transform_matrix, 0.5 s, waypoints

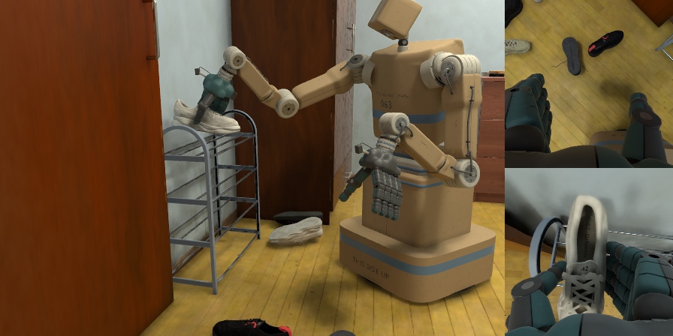R 795 -405 704, 39 -35 -85, -65 -76 1, 67, tips 0 -53 180, 43 41 183, 14 41 183, -14 41 183, -43 41 183. L 525 242 467, 42 0 -91, 0 -100 0, 156, tips 0 97 180, 43 -93 183, 14 -93 183, -14 -93 183, -43 -93 183. Camera 1498 1263 894, -47 -85 -22, -87 49 -2
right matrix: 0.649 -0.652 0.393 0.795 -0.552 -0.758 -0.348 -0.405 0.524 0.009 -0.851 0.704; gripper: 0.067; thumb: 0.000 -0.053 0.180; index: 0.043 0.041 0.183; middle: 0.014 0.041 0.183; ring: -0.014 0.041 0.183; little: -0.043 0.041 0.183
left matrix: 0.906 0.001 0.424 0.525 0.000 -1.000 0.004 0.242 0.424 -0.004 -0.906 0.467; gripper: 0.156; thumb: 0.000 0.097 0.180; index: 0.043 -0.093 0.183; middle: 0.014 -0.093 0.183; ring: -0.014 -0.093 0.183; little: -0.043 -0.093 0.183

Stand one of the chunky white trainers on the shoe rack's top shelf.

right matrix: 0.620 -0.725 0.299 0.791 -0.653 -0.689 -0.314 -0.433 0.434 -0.001 -0.901 0.646; gripper: 0.053; thumb: 0.000 -0.025 0.175; index: 0.043 0.027 0.180; middle: 0.014 0.028 0.181; ring: -0.014 0.028 0.180; little: -0.043 0.026 0.180
left matrix: 0.908 0.000 0.419 0.525 -0.002 -1.000 0.005 0.243 0.419 -0.005 -0.908 0.466
